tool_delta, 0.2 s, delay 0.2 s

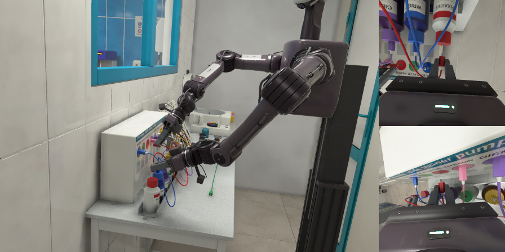R -100 348 1149, -49 77 -41, 13 53 84, 14. L -90 380 968, -87 42 27, -29 0 -96, 14. Base. Camera 555, 2 22 97, 100 -8 0

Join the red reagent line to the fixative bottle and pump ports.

R510501504501500499486 L514499506500500500486
